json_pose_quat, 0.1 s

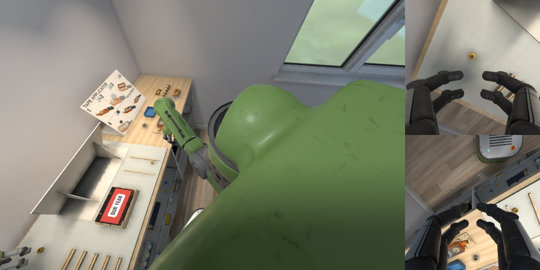R 473 -324 149, 0 0 -100, 6 100 0, 15, tips 19 -15 146, 18 16 147, -18 15 147, -18 -16 146. L 597 436 106, 0 0 -100, -50 -87 0, 30, tips 19 23 131, 18 -23 131, -18 -22 131, -18 23 131. Base. Head -54 54. Camera 78 -57 814, 34 -47 -81, -81 -58 0
{"right": {"position": [0.473, -0.324, 0.149], "rotation": [0.002, -0.031, -1.000, 0.000], "gripper": 0.015, "thumb": [0.019, -0.015, 0.146], "index": [0.018, 0.016, 0.147], "middle": [-0.018, 0.015, 0.147], "ring": [-0.018, -0.016, 0.146]}, "left": {"position": [0.597, 0.436, 0.106], "rotation": [0.000, -0.966, 0.258, 0.002], "gripper": 0.030, "thumb": [0.019, 0.023, 0.131], "index": [0.018, -0.023, 0.131], "middle": [-0.018, -0.022, 0.131], "ring": [-0.018, 0.023, 0.131]}, "base": [0.000, 0.000, 0.000], "head": [-0.947, 0.950]}

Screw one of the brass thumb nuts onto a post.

{"right": {"position": [0.472, -0.324, 0.150], "index": [0.018, 0.015, 0.146], "middle": [-0.018, 0.015, 0.146]}, "left": {"position": [0.596, 0.435, 0.107], "rotation": [0.001, -0.966, 0.258, 0.001]}, "base": [0.004, 0.007, -0.028]}
